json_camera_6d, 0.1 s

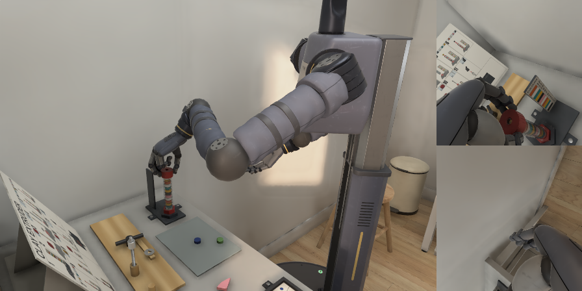R 124 39 1337, -97 -2 -25, -18 78 60, 96, tips 15 -12 123, 21 106 124, 4 106 125, -13 107 122, -28 104 102. L -164 80 1041, 0 93 38, 97 -9 24, 31, tips 15 -23 125, 24 -68 125, 7 -70 125, -10 -40 65, -21 -39 59. Base. Camera 638, 0 -93 -38
{"right": {"position": [0.124, 0.039, 1.337], "rotation": [-0.183, -0.629, 0.756, -0.175, 0.777, 0.604], "gripper": 0.096, "thumb": [0.015, -0.012, 0.123], "index": [0.021, 0.106, 0.124], "middle": [0.004, 0.106, 0.125], "ring": [-0.013, 0.107, 0.122], "little": [-0.028, 0.104, 0.102]}, "left": {"position": [-0.164, 0.080, 1.041], "rotation": [-0.257, -0.367, 0.894, 0.966, -0.094, 0.239], "gripper": 0.031, "thumb": [0.015, -0.023, 0.125], "index": [0.024, -0.068, 0.125], "middle": [0.007, -0.070, 0.125], "ring": [-0.010, -0.040, 0.065], "little": [-0.021, -0.039, 0.059]}, "base": [0.000, 0.000, 0.000]}

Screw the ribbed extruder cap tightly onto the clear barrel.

{"right": {"position": [0.124, 0.039, 1.337], "rotation": [-0.183, -0.629, 0.756, -0.175, 0.777, 0.605], "gripper": 0.096, "thumb": [0.015, -0.012, 0.123], "index": [0.021, 0.106, 0.124], "middle": [0.004, 0.106, 0.125], "ring": [-0.013, 0.107, 0.122], "little": [-0.028, 0.104, 0.102]}, "left": {"position": [-0.164, 0.080, 1.041], "rotation": [-0.076, -0.378, 0.923, 0.997, -0.025, 0.072], "gripper": 0.016, "thumb": [0.016, -0.037, 0.122], "index": [0.023, -0.061, 0.124], "middle": [0.006, -0.063, 0.123], "ring": [-0.010, -0.040, 0.062], "little": [-0.020, -0.039, 0.057]}, "base": [0.000, 0.000, 0.000]}
